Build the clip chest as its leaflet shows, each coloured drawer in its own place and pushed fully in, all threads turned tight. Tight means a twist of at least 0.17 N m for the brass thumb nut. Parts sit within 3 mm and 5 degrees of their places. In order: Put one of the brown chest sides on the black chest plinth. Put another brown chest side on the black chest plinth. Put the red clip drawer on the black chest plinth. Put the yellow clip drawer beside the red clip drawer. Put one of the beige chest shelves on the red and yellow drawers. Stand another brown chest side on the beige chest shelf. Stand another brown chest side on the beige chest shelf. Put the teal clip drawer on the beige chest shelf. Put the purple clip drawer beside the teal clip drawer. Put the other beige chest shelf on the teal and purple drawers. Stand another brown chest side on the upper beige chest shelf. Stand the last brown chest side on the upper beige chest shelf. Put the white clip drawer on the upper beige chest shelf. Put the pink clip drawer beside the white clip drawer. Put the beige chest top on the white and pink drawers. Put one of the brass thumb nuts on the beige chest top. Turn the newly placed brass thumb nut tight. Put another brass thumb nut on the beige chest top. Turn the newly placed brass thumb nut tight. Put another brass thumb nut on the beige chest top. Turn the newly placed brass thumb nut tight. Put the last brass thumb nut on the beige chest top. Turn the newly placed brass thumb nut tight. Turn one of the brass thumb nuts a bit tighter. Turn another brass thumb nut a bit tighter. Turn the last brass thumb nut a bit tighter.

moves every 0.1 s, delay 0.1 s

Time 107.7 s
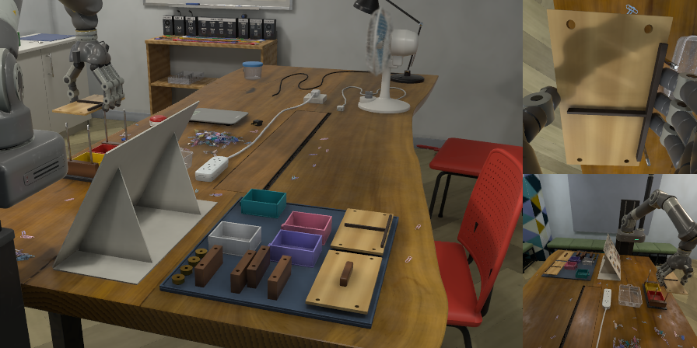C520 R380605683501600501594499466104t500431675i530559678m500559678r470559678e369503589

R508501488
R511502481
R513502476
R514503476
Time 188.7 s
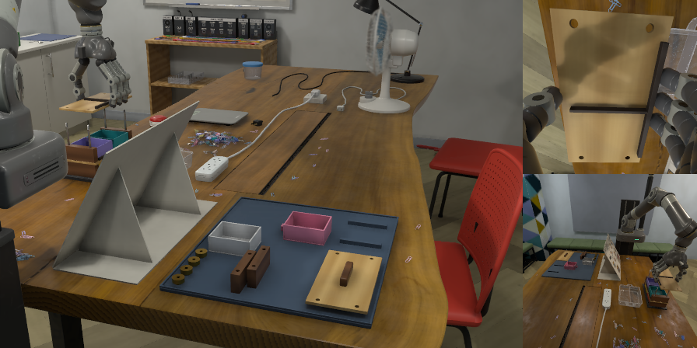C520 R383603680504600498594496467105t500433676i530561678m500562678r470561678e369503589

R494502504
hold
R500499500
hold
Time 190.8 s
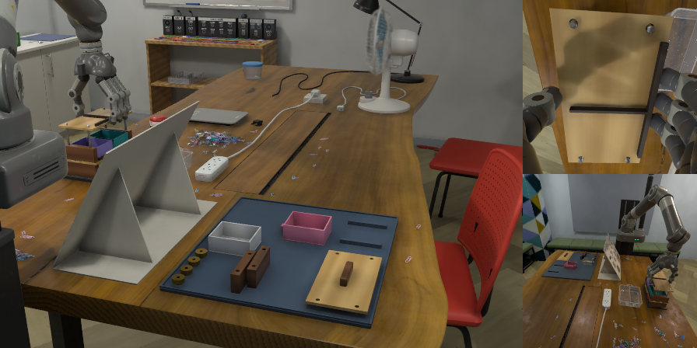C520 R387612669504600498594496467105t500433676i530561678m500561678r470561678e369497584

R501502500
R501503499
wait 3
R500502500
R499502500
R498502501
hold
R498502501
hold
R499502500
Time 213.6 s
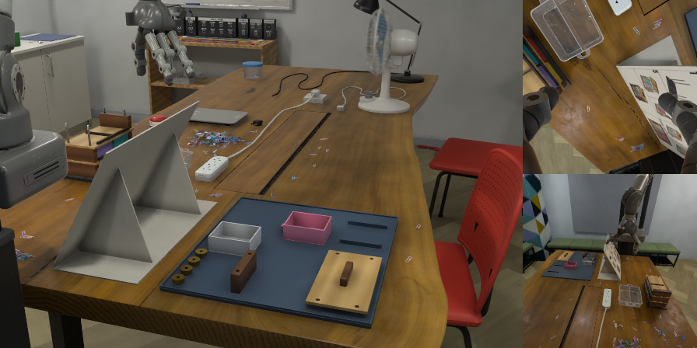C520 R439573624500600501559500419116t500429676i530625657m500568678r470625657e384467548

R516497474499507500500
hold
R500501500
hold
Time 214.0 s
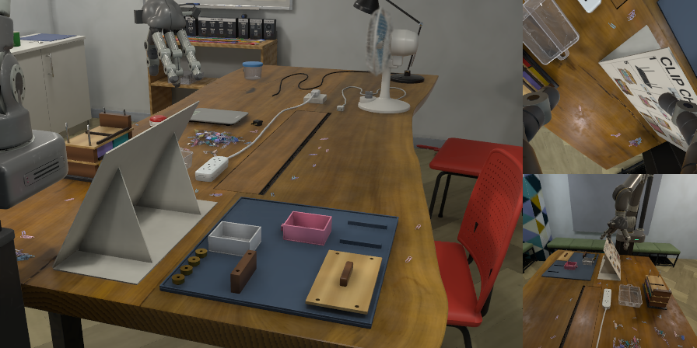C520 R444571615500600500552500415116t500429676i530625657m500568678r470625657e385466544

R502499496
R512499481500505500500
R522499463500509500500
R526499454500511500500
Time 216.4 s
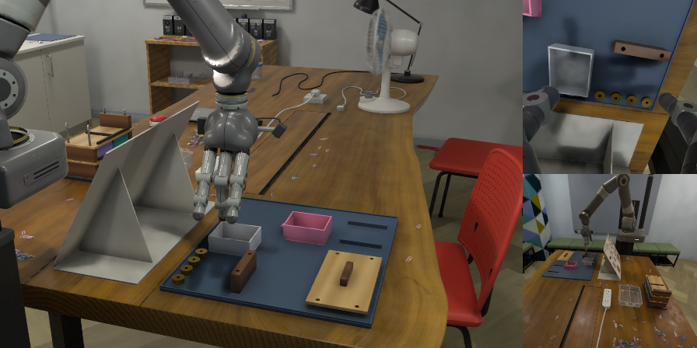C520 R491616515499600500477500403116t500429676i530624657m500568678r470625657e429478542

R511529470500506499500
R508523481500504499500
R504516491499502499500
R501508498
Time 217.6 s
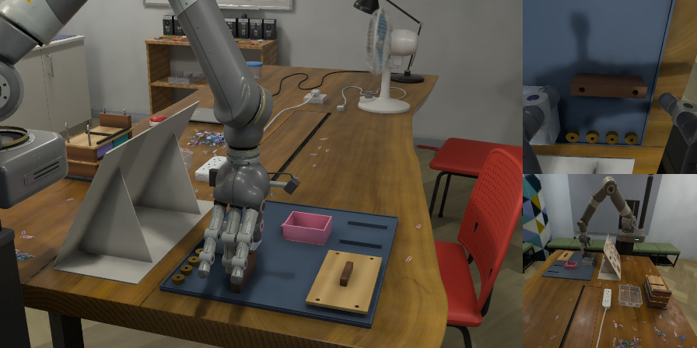C520 R495636503500600500469500405116t500429676i530624657m500568678r470625657e446490539

R500513500
R500506500
R500501500
hold
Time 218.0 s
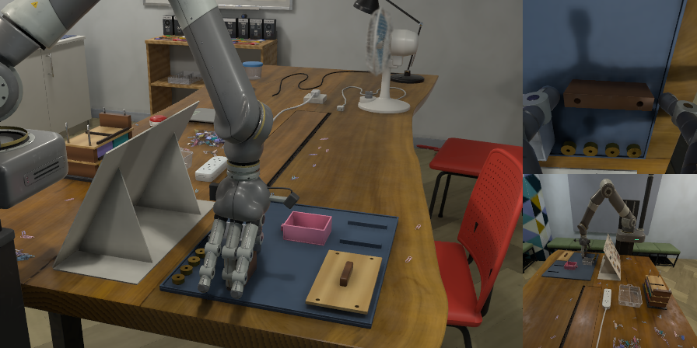C520 R495640503500600500470500405116t500429676i530624657m500568678r470625657e448492538

hold
Rt500505500m500495500
hold
Rt500505500m500495500
Rm500495500
Rt500502500m500495500
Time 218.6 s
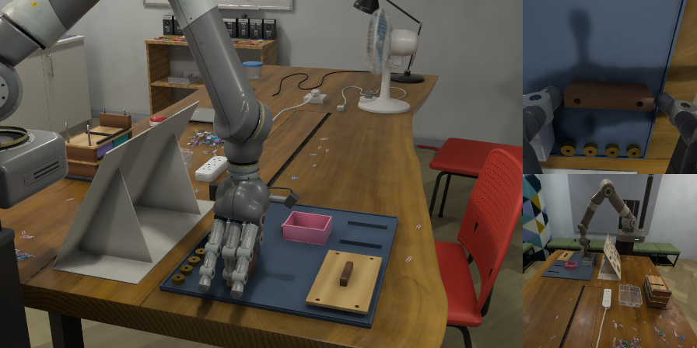C520 R495640503500600500470500405108t500433676i530624657m500564678r470625657e448492538

Rt500502500m500495500
Rt500503500m500495500
Rt500504500m500495500
Rt500504500m500495500
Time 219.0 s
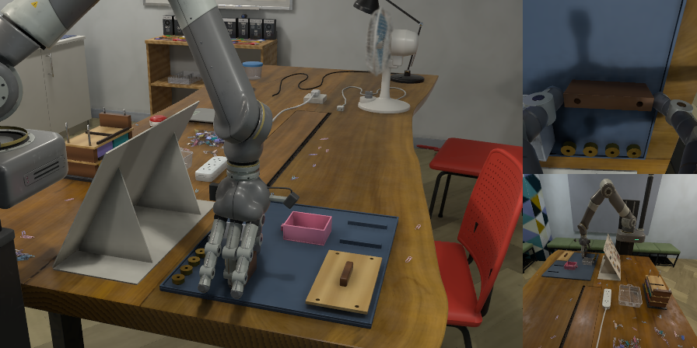C520 R495640503500600500470500405098t500436676i530624657m500558678r470625657e448492538

Rt500504500m500499500
Ri500499501m500493500r500499501
Rt500508501i500493506m500486500r500496504
Rt500512501m500479499r500492507
Ri500492506r500491507
R500497500t500514500i500492506m500479498r500492506
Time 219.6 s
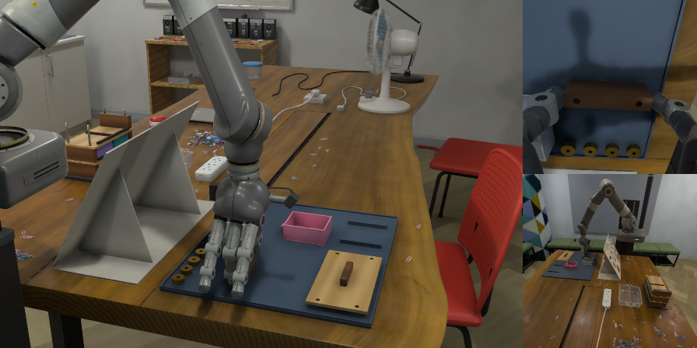C520 R495640503500600500470500405095t500437676i530619662m500555678r470620661e448492538

R500490500i500492506r500492506
R499479503i500492505r500492505
R497466509500498500500i500492505r500492505
R495460518500496500500i500492505r500493505
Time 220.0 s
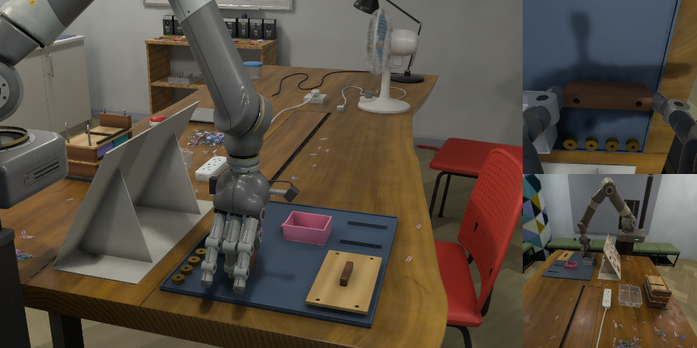C520 R495634504500600500470500405094t500438676i530609669m500555678r470609669e441486539

R492461529500494500500i500492505r500492505
R490464536499492501500i500492505r500494503
R488465538499492501500i500493503r500500499
R487465539500492501500r500500499
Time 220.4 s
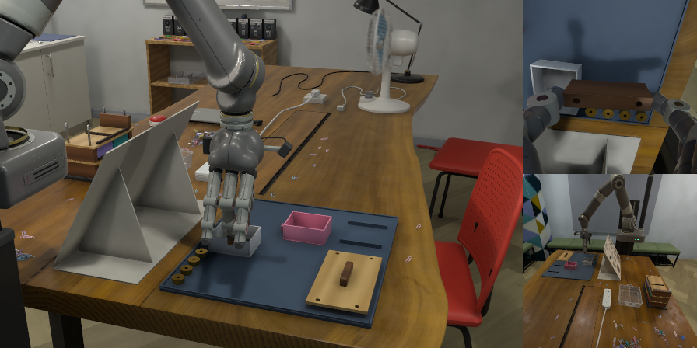C520 R492618515501600500478500402094t500438676i530602673m500555678r470602674e428478543

R487465539500491501500i500497501r500496501
R487466538500491501500i500497501r500493503
R486466538500491501500r500493503
R485464537500491501500
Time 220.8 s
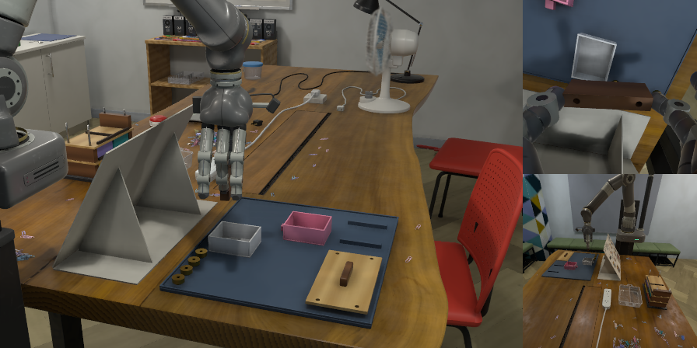C520 R486603532501600500490500400094t500438676i530596675m500556678r470598674e411470542

R485464537500491501500
R485464537500491501500
R483465536500491501500
R482465536500491501500
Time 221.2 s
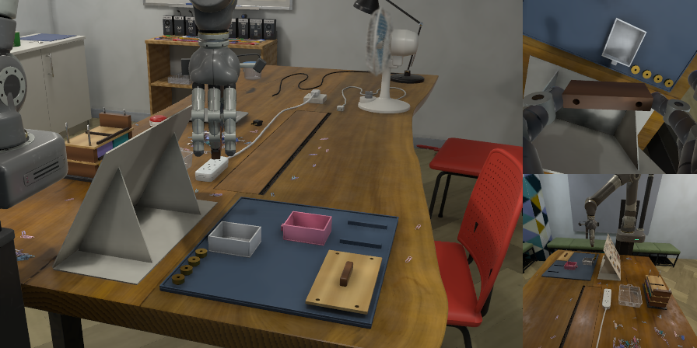C520 R479587548501600500504500400094t500438676i530595676m500555678r470595676e397464534

R481466537500490501500
R479469539500490501500
R477473540500489501500
R474479541500488500500
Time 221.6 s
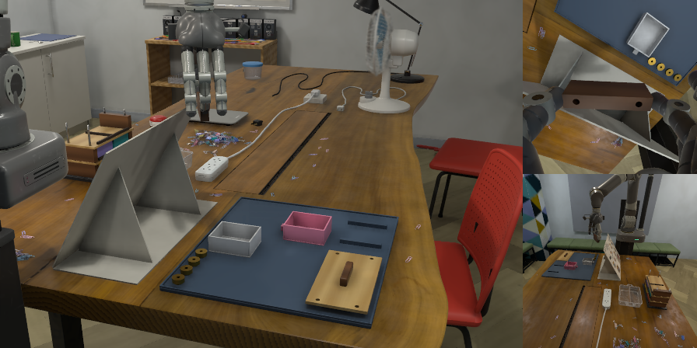C520 R469571567500600500520500402094t500438676i530595676m500555678r470595676e390460523

R472488543500488500500
R469495543501488501500
R468499543501487501500
R466502541500487501500
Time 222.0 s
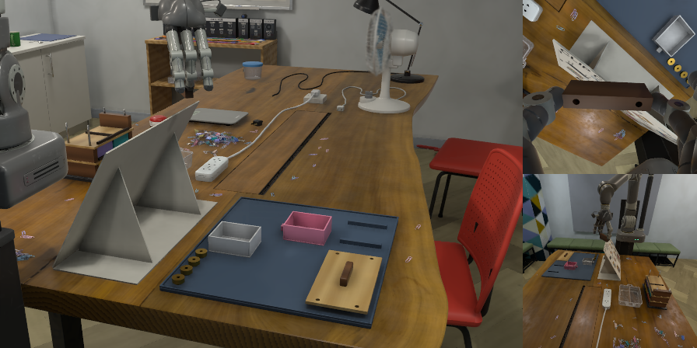C520 R457566586500600500539500408094t500438676i530595676m500555678r470595676e388461525

R465506539500487501500
R464510538501487500500
R464513536501487500500
R463515533501488500500
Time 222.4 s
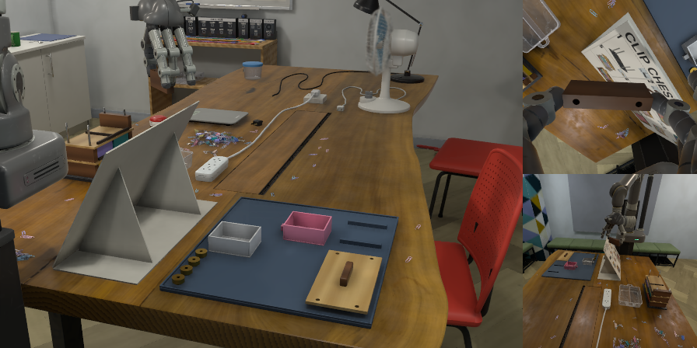C520 R443569601500600499554499416094t500438676i530595676m500555678r470595676e386462530

R463517532501488500500
R461519530501488501500
R460519529501488501500
R459519528501488500500
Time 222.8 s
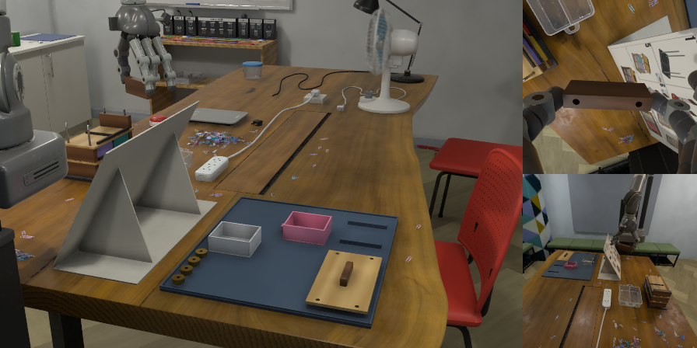C520 R426576615500600500569500428094t500438676i530595676m500555678r470595676e382464538

R459519526500488500500
R458519525500488500500
R458519524501488501500
R457519522501488501500
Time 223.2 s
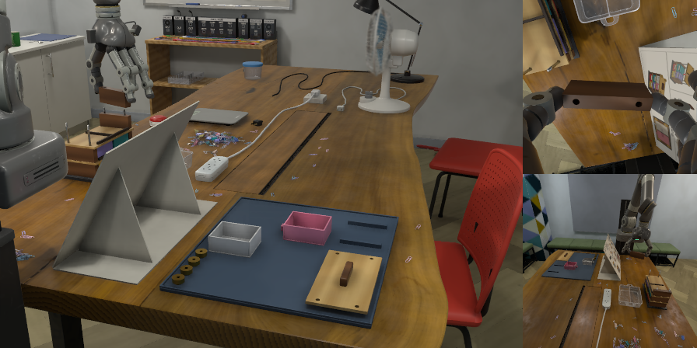C520 R408585627500600499581499442094t500438676i530595676m500555678r470595676e377467547

R456519521501489500500
R456518519501489500500
R459517517501489500500
R467514513501491501500
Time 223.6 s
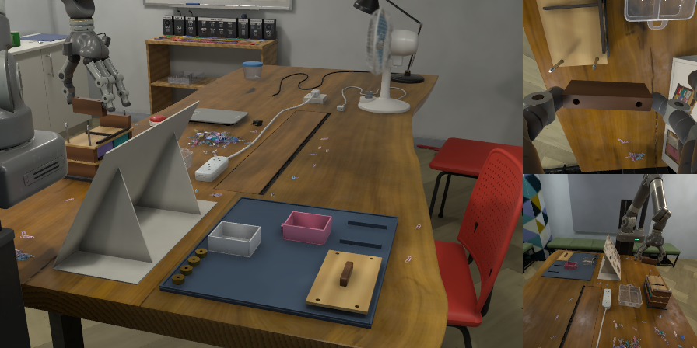C520 R388593637500600499591499458094t500438676i530595676m500555678r470595676e371472555

R477509508500495501500
R488504504500497500500
R496501501
R500500500501500501500
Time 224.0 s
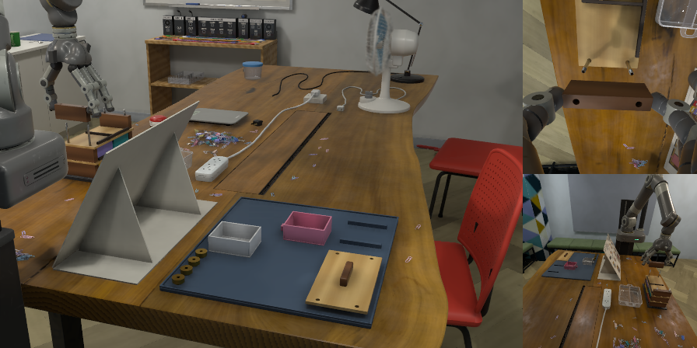C520 R377598641500600499594499467094t500438676i530595676m500555678r470595676e367475559

hold
hold
R502501504499500500500
R504504509499500499500
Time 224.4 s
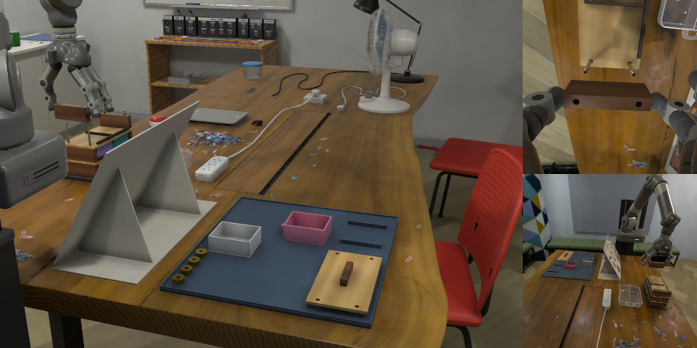C520 R377598641499600500594500467094t500438676i530595676m500555678r470595676e367475560

R504507510499500499500
R503507507
R502507503
R501507501
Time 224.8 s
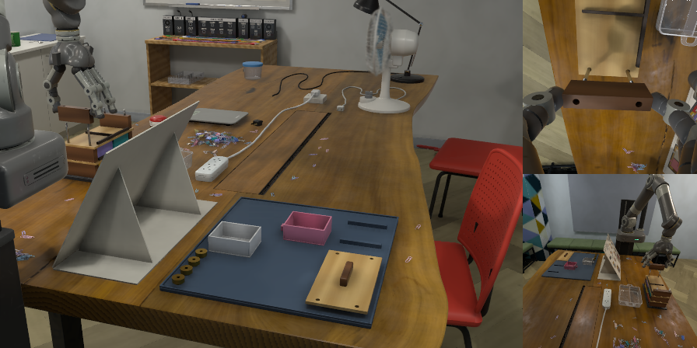C520 R378601645500600498594499467094t500438676i530595676m500555678r470595676e367478564

R500508500
R500508499
R500508499
R500507500
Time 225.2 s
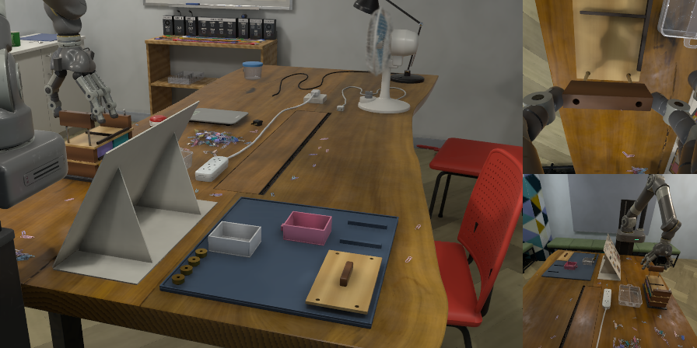C520 R379605645500600498594499467094t500438676i530595676m500555678r470595676e366479566

R500504500
hold
hold
R501505500
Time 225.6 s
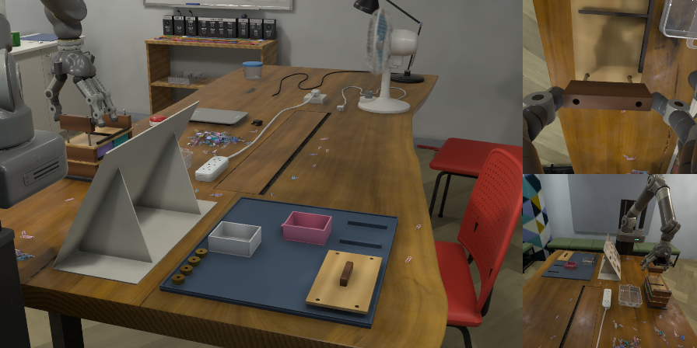C520 R379606645500600499594499467094t500438676i530595676m500555678r470595676e366480566

R500511500
R500518500
R500521500
R500518500
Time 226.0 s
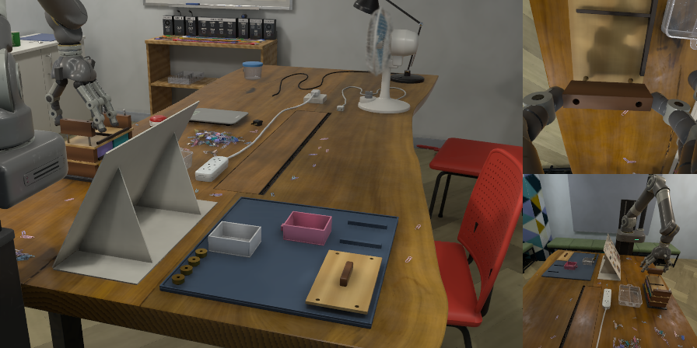C520 R379612645500600498594499467094t500438676i530595676m500555678r470595676e366482570

R500512500
R500505500
hold
hold
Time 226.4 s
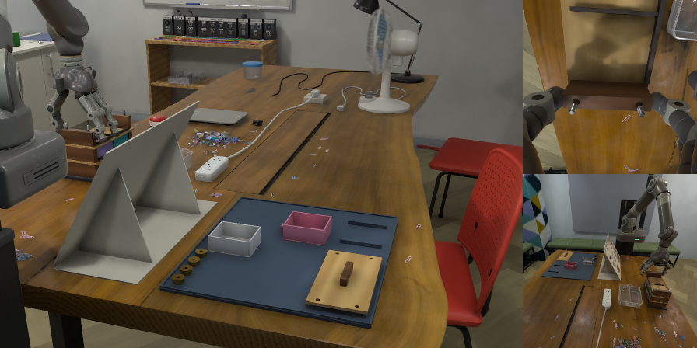C520 R379617645500600498594499467094t500438676i530595676m500555678r470595676e366484571

Rt500513500m500485498
Rt500509502m500491501r500499501
Rt500494504i500498501m500499503r500498501
Rt500481504i500497502m500518504r500497502
R501501500t500473500i500496502m500533500r500497502
Rt500479498r500497501
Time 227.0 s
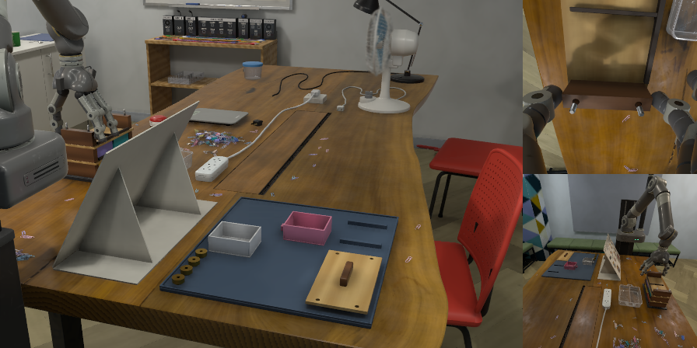C520 R379617645500600499594499467125t500423680i530592677m500572682r470592677e366484571

hold
Rt500494498m500506498r500499500
Rt500494498
R500499500t500501498i500495500m500497499r500496500
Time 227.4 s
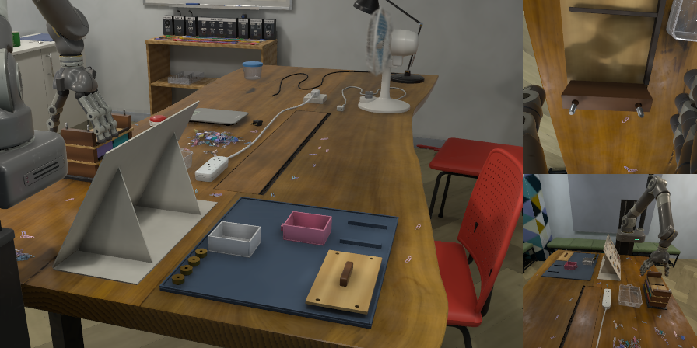C520 R379617645500600499594499467152t500410677i530591678m500590679r470590678e366484571

R500493500t500510499i500488500m500489499r500488500
R500484500i500488500r500488500
R502470499t500510500i500489500m500489500r500489500
R506460495t500507500i500489500m500488500r500489500
